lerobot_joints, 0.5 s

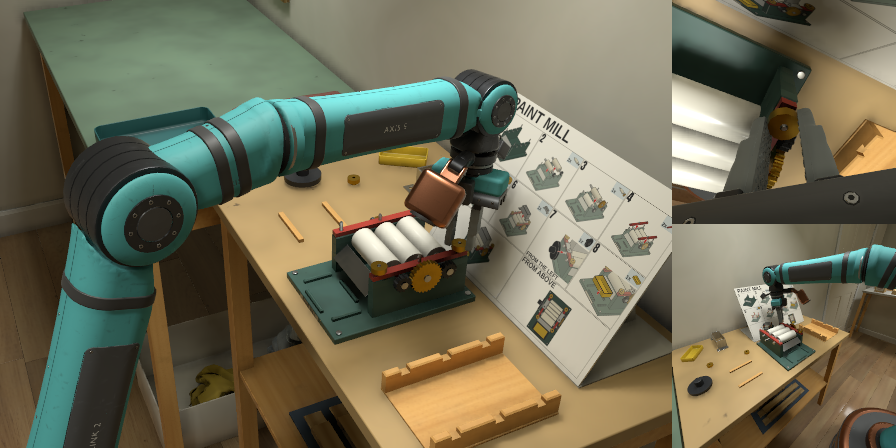R joints -23 14 83 -4 90 153, 724 267 111, -10 -12 -99, 77 -63 0, 23. Camera 280 -737 844, 20 81 -55, 97 -23 1
{"j1.pos": -23.2, "j2.pos": 14.5, "j3.pos": 83.2, "j4.pos": -4.1, "j5.pos": 90.0, "j6.pos": 152.8, "grip.pos": 21}

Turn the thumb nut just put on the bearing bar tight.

{"j1.pos": -23.3, "j2.pos": 14.5, "j3.pos": 83.1, "j4.pos": -4.4, "j5.pos": 90.0, "j6.pos": 151.4, "grip.pos": 37}
